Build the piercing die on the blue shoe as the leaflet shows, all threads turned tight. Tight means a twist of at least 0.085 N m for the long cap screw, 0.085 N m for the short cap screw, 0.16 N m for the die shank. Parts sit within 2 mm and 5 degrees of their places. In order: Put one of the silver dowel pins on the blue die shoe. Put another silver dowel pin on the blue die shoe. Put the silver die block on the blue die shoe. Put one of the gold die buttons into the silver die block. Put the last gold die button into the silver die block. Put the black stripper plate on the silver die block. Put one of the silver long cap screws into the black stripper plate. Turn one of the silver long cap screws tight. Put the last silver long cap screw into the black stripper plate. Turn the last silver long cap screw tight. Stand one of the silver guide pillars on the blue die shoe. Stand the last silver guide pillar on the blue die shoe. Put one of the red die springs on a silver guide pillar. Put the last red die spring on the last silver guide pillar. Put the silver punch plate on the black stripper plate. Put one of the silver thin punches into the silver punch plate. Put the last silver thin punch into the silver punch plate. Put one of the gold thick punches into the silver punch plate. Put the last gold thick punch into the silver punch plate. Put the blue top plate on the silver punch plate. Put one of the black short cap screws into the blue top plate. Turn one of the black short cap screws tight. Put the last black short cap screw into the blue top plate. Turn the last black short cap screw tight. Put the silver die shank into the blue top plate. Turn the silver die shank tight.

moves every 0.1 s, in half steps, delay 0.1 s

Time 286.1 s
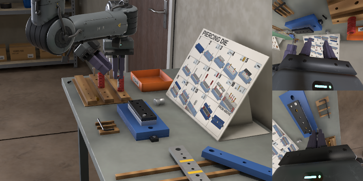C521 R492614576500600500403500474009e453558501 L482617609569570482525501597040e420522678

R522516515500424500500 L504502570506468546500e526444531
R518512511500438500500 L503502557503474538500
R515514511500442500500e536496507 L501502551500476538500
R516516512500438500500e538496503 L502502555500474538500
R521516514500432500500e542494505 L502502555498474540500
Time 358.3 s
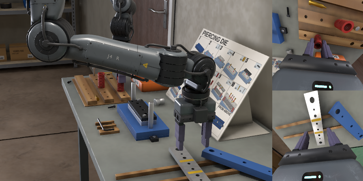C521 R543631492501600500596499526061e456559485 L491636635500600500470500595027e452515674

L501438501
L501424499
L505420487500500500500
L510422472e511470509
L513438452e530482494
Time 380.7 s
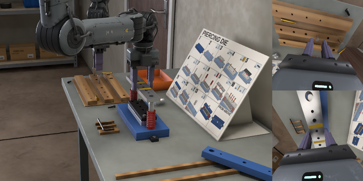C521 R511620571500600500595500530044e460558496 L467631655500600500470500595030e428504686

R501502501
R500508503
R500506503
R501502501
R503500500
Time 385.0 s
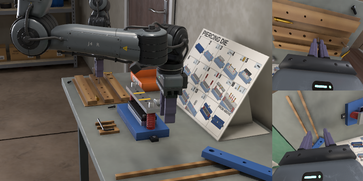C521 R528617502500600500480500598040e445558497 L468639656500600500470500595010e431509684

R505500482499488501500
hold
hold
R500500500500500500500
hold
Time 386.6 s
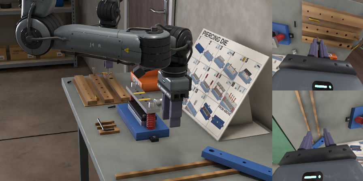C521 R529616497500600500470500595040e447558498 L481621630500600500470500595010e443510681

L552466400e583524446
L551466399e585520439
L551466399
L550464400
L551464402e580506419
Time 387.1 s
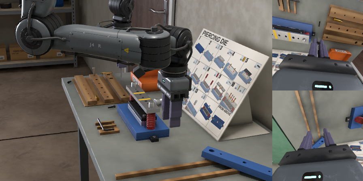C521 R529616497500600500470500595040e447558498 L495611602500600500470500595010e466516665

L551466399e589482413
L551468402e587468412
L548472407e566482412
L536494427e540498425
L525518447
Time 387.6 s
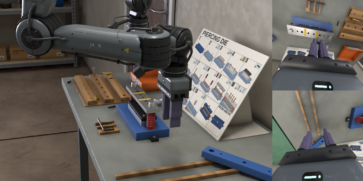C521 R529616497500600500470500595040e447558498 L509602573500600500470500595010e489513638

L515538472
L508544488
L502538496
L500526500
L501514501
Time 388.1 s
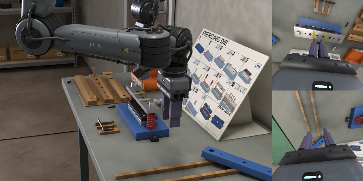C521 R529616497500600500470500595040e447558498 L512611567500600500470500595010e488517632

hold
hold
hold
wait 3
L501506499
L503512497
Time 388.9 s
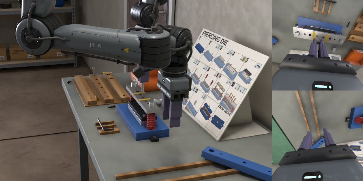C521 R529616497500600500470500595040e447558498 L512613567500600500470500595010e488517632

L503510497
L501506499
L500506500
L500506500
hold
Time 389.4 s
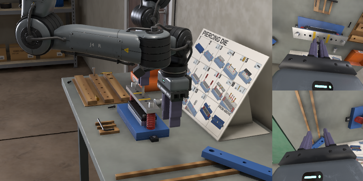C521 R529616497500600500470500595040e447558498 L512615567500600500470500595010e488518631

hold
hold
L500514500
L501530501
L500538500
L499538499e496512487
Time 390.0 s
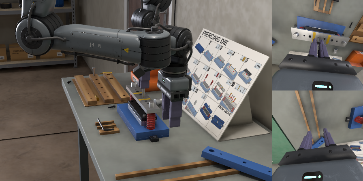C521 R529616497500600500470500595040e447558498 L513619567500600500470500595010e487520630

L500532500e499508490
L500522500
L500514500
L500508500
L500504500
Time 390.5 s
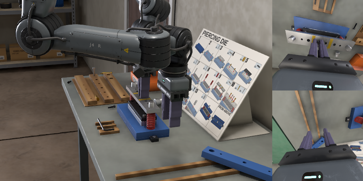C521 R529616497500600500470500595040e447558498 L513626567500600500470500595010e486523627

hold
hold
L500500500500500500510
hold
hold
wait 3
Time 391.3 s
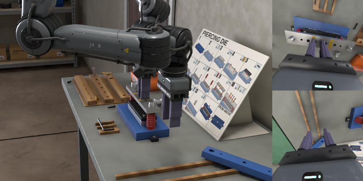C521 R529616497500600500470500595040e447558498 L513627567500600500470500595020e486523627

L500490500
L500472500
L498454507500500500503
L494444517
L483454537500500500504
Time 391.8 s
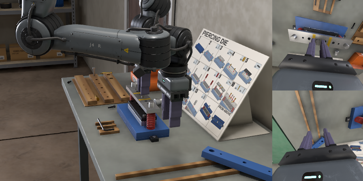C521 R529616497500600500470500595040e447558498 L512621567500600499470500595020e487521630

L467480568e480482570
L455502593501500501506e465484586
L449512604e449490593
L447516605e438490592
L447518605e434486588
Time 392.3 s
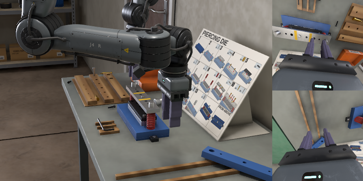C521 R529616497500600500470500595040e447558498 L504616587500600500470500595026e480516650

L447518605e430482583
L447518605e426478579
L449516607500500500503e422474572
L450516605e421470564
L449518604e421470556
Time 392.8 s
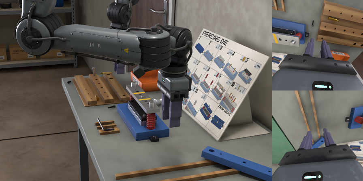C521 R529616497500600500470500595040e447558498 L489621616500600500470500595026e460511672

L449518604e421470548
L449516607e422468542
L450516605e426468535
L450516605e431472528
L450516605e434472523
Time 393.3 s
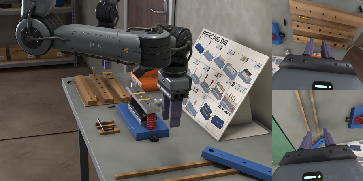C521 R529616497500600500470500595040e447557498 L476625645500600500470500595029e439503685

L450516603e444476516
L453516594e456480511
L461514582e464482508
L469510567
L478506550
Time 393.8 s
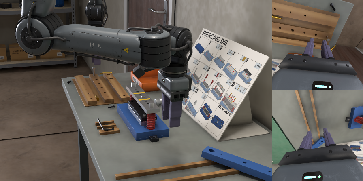C521 R529616497500600500470500595040e447558498 L462630674500600500470500595029e424497689

L486504532
L491504519
L495502507
hold
hold
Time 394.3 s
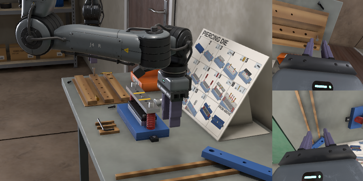C521 R529616497500600500470500595040e447558498 L459631680500600500470500595029e423496689

hold
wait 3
L503514500
L506526500
L506530497499500499500
L504526499
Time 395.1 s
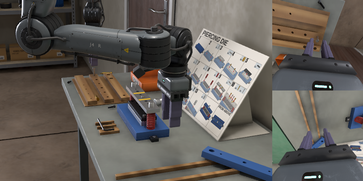C521 R529616497500600500470500595040e447558498 L460635680500600500470500595029e425499688

L499520501
L501514501
hold
hold
L500500500500500500471
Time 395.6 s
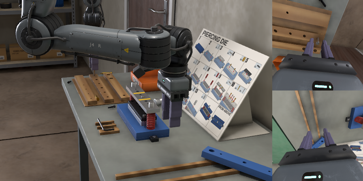C521 R529616497500600500470500595040e447558498 L460639680500600500470500595029e427502687

hold
hold
hold
hold
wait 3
L500480500
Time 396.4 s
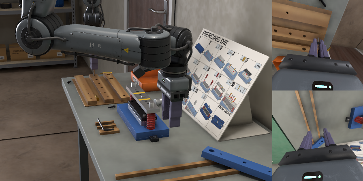C521 R529616497500600500470500595040e447558498 L460639680500600500470500595010e427502687

L500458497
L505442490
L511436476
L526446446e503478506
L540462417e530496500
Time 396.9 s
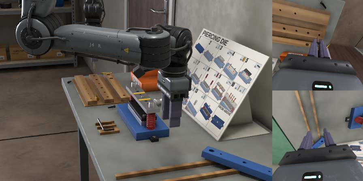C521 R529616497500600500470500595040e447558498 L461627678500600500470500595010e421495690

L550474397
L550478395
L550480395
L551480393e573526479
L551480393e582526474
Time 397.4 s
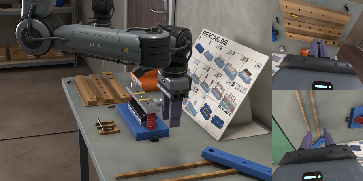C521 R529616497500600500470500595040e447558498 L474619652501600500470500595010e433497688

L550478395e587528464
L550478395e587528459
L551478393e590526450
L551480393
L550480395501500501500
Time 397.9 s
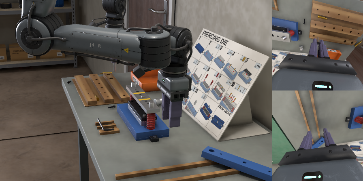C521 R529616497500600500470500595040e447558498 L488613622501600500470501595010e456505678

L550478395
L551478393e583514422
L551480396e579508414
L550480397e570508411
L544486406e556508416
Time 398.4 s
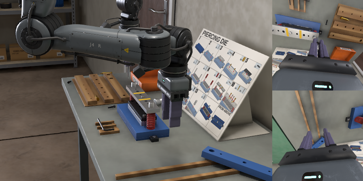C521 R529616497500600500470500595040e447558498 L501607593500600500470500595010e479510657

L537496422e541508427
L525516447
L514532474
L503532492
L501524499
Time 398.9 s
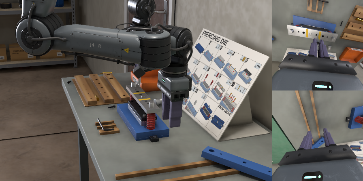C521 R529616497500600500470500595040e447558498 L510609575500600500470500595010e488513639

L500514500
hold
hold
hold
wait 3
L503506497
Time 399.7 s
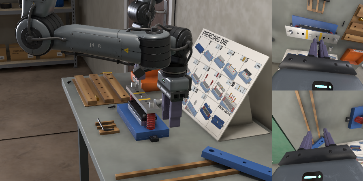C521 R529616497500600500470500595040e447558498 L510613574500600500470500595010e487515638

L504512496
L503510497
L501508499
L500506500
L500506500
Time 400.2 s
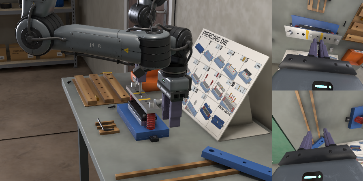C521 R529616497500600500470500595040e447558498 L510615574500600500470500595010e487516637

hold
hold
hold
L500514500
L500528500
L500536500
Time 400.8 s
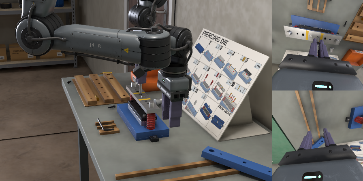C521 R529616497500600500470500595040e447558498 L510617574500600500470500595010e487517637

L501538499
L500532500e498508489
L500524500
L501516501
L500510500
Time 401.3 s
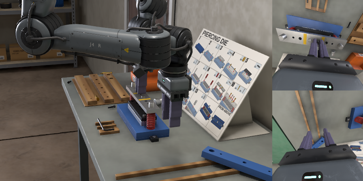C521 R529616497500600500470500595040e447557498 L510626574500600500470500595010e486520634

hold
hold
L500502500500500500510
hold
hold
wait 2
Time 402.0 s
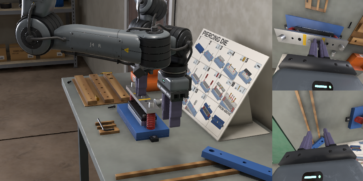C521 R529616497500600500470500595040e447557498 L511627574500600500470500595019e485521633

L500500500
L500496500
L500480500
L500462503500500500506
L494450508500506500500
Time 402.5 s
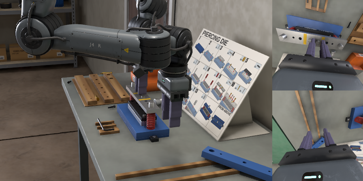C521 R529616497500600500470500595040e447557498 L510623574500600500470500595026e486519635

L482448519500518500505
L463474545500540500500e492472553
L442506570500560500505e479476568
L427526583500570500500e467480574
L426532585500574500500e460480572
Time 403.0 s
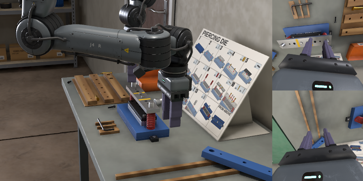C521 R529616497500600500470500595040e447558498 L501618586500600500505500600036e484514646

L426534585499576501500e459478568
L425534587499578501500e458478563
L425534587500578500500e439490567
L426532585500576500500e412508570
L427532580500572500500e404510564
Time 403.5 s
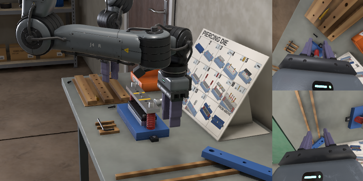C521 R529616497500600500470500595040e447558498 L481627609500600500570500571036e471509665

L436530572500564500500e416504550
L454530556500550500500e435504533
L469530537499534499500e454508518
L484528518499520499500e470514506
L493522507500508500500e485516498
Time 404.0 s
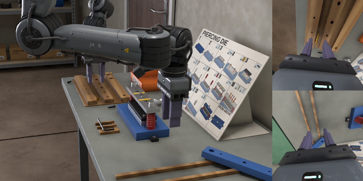C521 R529616497500600500470500595040e447558498 L467635625500600500595500532036e451511677

L501512501e494510497
hold
hold
hold
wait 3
L498510513500500500464
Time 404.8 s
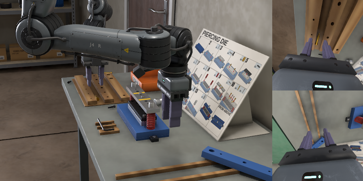C521 R529616497500600500470500595040e447558498 L467638625500600500595500530036e449513677

L496522525
L494526532
L497526532
L500520527
L498514518
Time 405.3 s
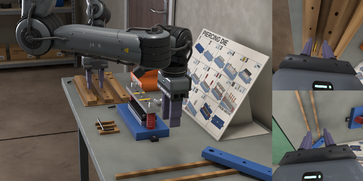C521 R529616497500600500470500595040e447558498 L466643632500600500595500530036e447514677

L498506510
L500502503
L500508500
L500514500
L500516500
